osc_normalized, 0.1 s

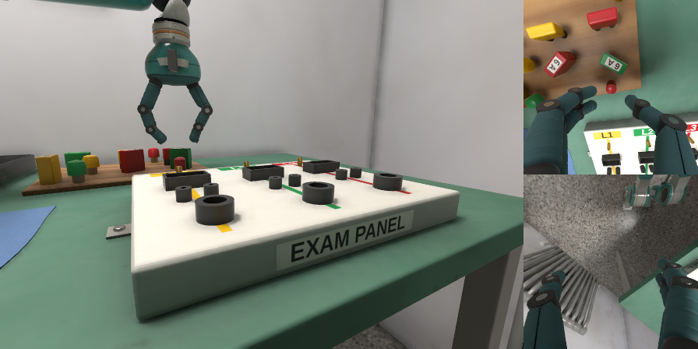R 334 -286 155, 0 0 -100, 0 100 0, 126, tips 0 -75 146, 12 74 147, -12 74 147. L 577 282 79, 0 1 -100, 52 -85 -1, 39, tips 0 29 145, 12 -27 146, -12 -27 146. Base. Head 14 12. Camera 178 23 97, 95 24 -20, 25 -97 0

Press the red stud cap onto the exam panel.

[0.000, 0.000, 0.000, 0.000, 0.000, 0.000, -1.00, 0.000, 0.000, 0.000, 0.000, 0.000, 0.000, 0.000, 0.000, 0.000, 0.000, 0.000, -0.019, 0.000, 0.000, 0.000, 0.37, 0.000, 0.000, 0.000, 0.000, 0.000, 0.000, 0.000, 0.000, 0.000, 0.000, 0.000, 0.000, 0.000, 0.000]
